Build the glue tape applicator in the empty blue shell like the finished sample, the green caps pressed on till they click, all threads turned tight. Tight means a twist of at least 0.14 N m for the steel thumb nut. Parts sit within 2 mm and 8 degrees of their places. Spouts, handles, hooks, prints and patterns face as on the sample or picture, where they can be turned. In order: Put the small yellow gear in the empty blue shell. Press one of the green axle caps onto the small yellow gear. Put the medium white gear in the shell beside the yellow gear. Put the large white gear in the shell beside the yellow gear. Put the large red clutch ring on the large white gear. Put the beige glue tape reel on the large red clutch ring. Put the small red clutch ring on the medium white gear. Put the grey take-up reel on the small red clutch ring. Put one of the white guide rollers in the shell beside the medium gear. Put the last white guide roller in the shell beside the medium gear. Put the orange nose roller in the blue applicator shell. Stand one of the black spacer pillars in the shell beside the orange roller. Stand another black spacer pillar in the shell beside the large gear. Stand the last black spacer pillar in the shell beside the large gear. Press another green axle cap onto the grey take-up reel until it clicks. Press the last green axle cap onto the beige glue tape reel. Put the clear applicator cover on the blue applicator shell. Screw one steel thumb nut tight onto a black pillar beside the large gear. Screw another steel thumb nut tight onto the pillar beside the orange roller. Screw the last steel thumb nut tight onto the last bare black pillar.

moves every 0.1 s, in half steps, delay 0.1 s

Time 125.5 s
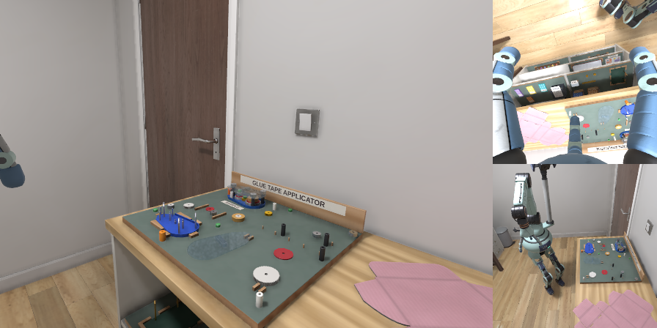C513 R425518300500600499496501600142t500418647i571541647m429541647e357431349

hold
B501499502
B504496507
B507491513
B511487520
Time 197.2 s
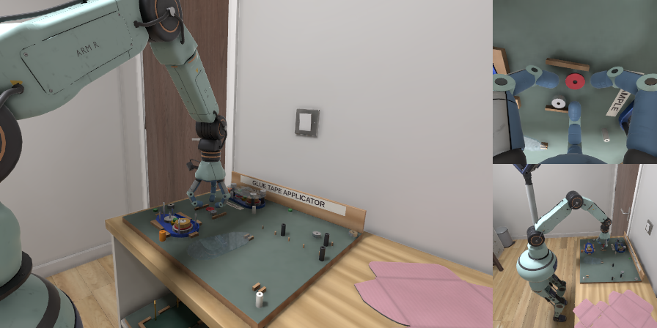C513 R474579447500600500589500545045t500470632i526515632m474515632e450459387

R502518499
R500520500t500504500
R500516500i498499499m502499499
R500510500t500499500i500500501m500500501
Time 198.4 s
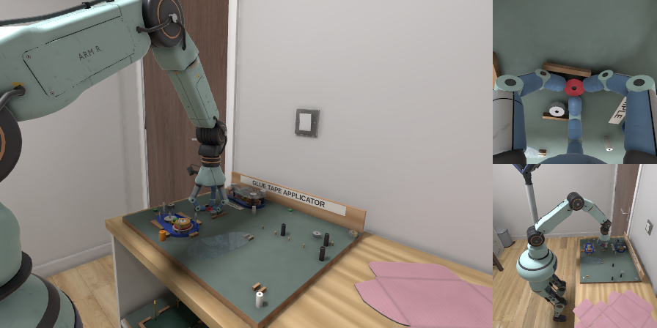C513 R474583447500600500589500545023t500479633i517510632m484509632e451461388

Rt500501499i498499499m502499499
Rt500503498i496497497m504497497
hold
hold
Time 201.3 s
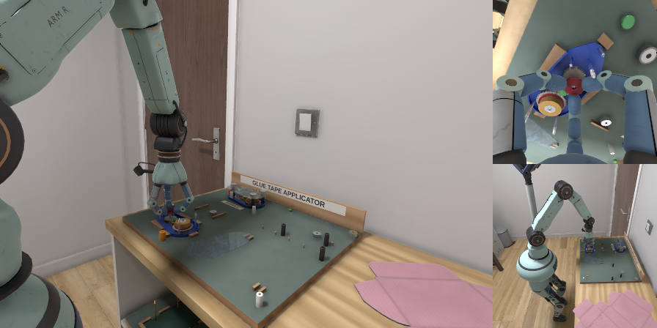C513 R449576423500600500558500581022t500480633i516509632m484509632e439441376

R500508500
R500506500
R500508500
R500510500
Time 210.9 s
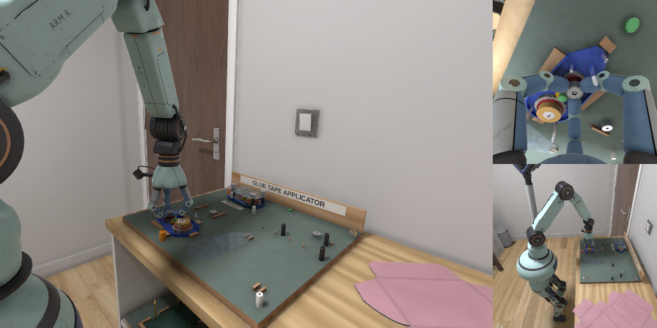C513 R448579423500600500558500582018t500483631i514508632m485508632e439443377

hold
hold
hold
Rt500503499i496497498m504497498
Rt500501499i498499499m502499499
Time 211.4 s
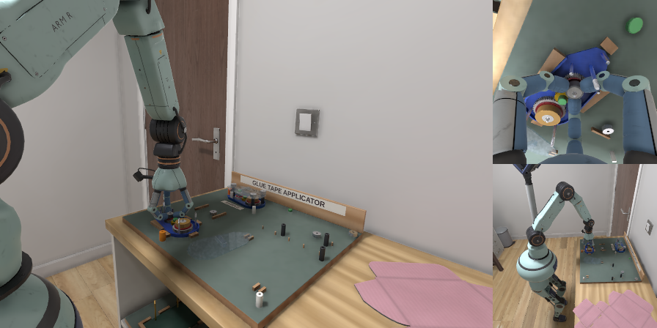C513 R448580423500600500558500582018t500483632i514508632m485508632e439444378

Rt500499500i501501500m499501500
Rt500497500i503502500m498502500
hold
hold
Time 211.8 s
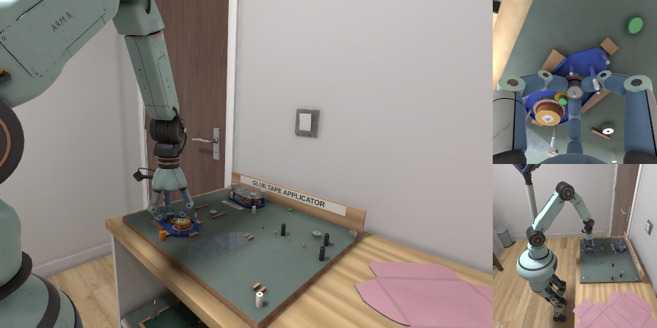C513 R448580423500600500558500582023t500480632i517509632m483510632e439444378

Rm499500500
R500498500t500499500i501501500m499500500
R500496500
R500484500m499501500
R500470500t500500501
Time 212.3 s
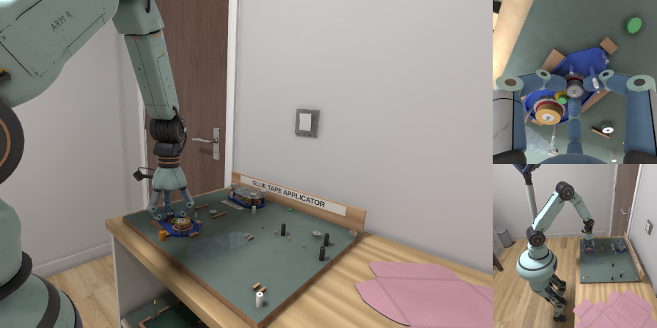C513 R448579423500600500558500582025t500479632i518510632m482510632e439443378

R500454500t500500501i500500501
R500444500
R500450500
R500464500
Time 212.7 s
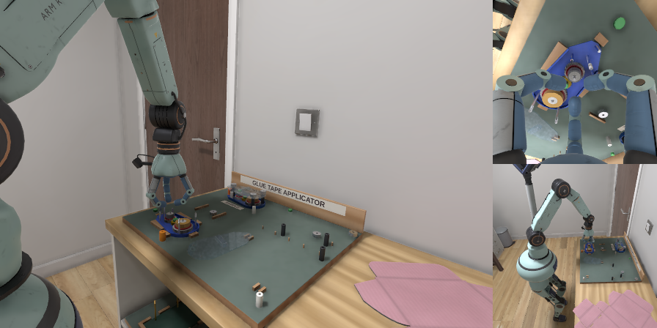C513 R448568423500600501558500582026t500479633i518510633m481511632e437437370

R500482500
hold
hold
hold
Rt500497502i502501502m498501502
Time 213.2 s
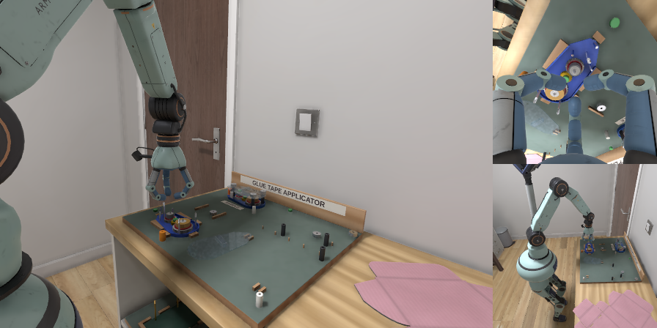C513 R448565423500600500558500582026t500479633i518510633m481511632e437436369

Rt500485510i513508510m487507511
Rt500465516i532519516m468519517
Rt500454513i545526512m455526512
Rt500457504i540523503m461523503
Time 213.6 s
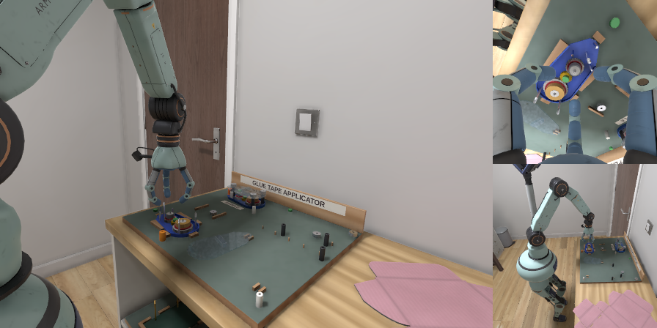C513 R448565423500600500558500582092t500446649i547527649m453527649e437436369

Rt500472497m476514497
Rt500486497
hold
hold
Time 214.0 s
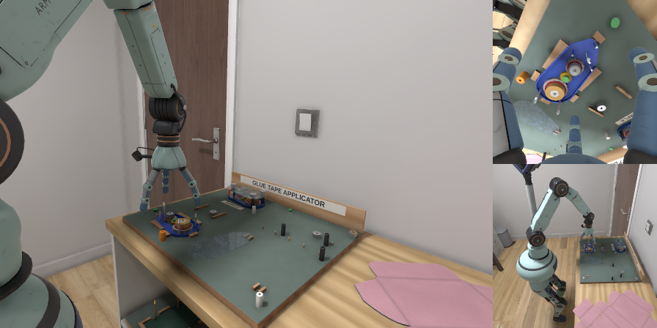C513 R448565423500600500558500582142t500418647i570541647m429541647e437436369

R504482502500492500500t500513500i490494500m510494500
R515466506500484500500
R545470514500480500500t500511500i491494500m509495500
R576480526500480500500t500506499i491495499m509495499
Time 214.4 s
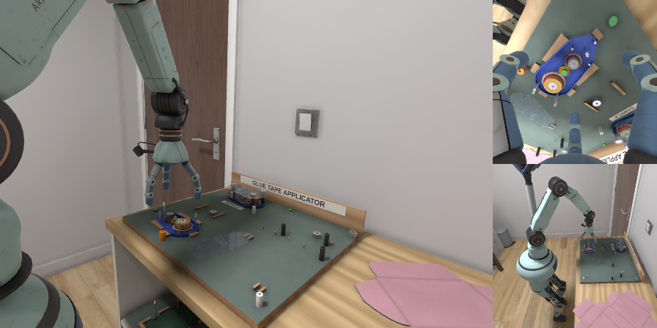C513 R453560424500600500549500587123t500431647i560535647m439535647e438434367

R594490532500480500500t500505500i491495500m509495500
R603498535500480500500t500505500i490495500m509495500
R603502535500482500500t500506500i490494500m510494500
R603500535502482499500t500507500i490494500m510494500
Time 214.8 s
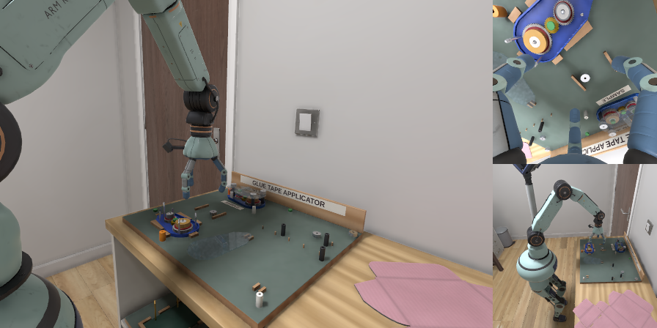C513 R472559431499600500538500593105t500436647i551530647m448530647e445439370

R605500537500480497500t500508500i490494500m510494500
R603502535500480497500t500508500i490494500m510494500
R603502535502480499500t500508500i490494500m510494500
R599504533502480499500t500508500i490494500m510494500
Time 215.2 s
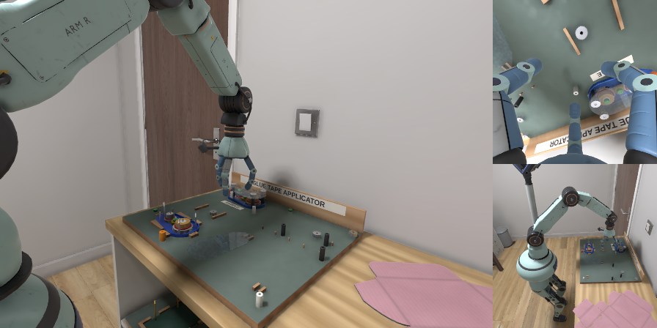C513 R498559439499600500522500598077t500447647i537522647m462522647e458451376

R576526526502482499500t500508500i489494500m511494500
R550548517502482499500t500511500i489494500m511494500
R523554510t500512500i489494500m511494500
R505544504500496497500t500512500i489494500m511493500
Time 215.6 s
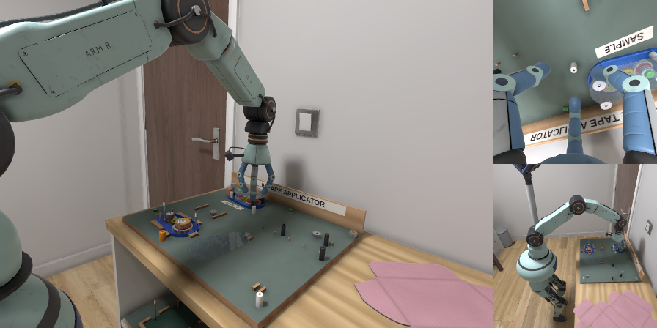C513 R510566443499600500510500600054t500458647i526515647m473516647e465461380

R499524498t500513500i495497500m505497500
R499508498500500500500t500513500i496497500m505497500
R500500500t500513500
Rt500502499i494496498m506496498
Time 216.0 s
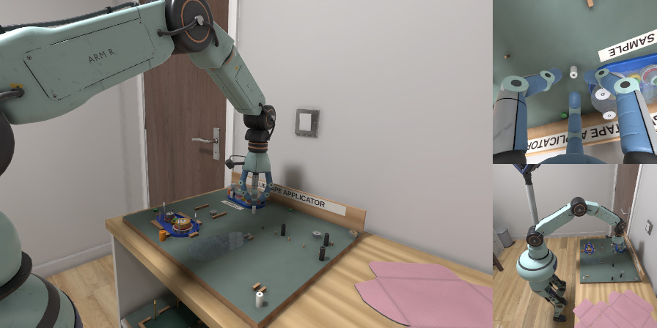C513 R510571443500600500509500600031t500474647i519511647m481511647e466465382

R500502500t500504500i499499500m501499500
R498516497
R498528494m499501500
R499530496i501501500
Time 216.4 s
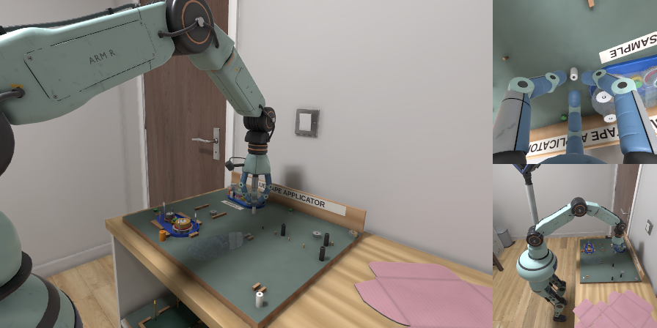C513 R509574442500600500509500600024t500479647i517509647m483510647e467466382

R500524500
R500514500
hold
hold
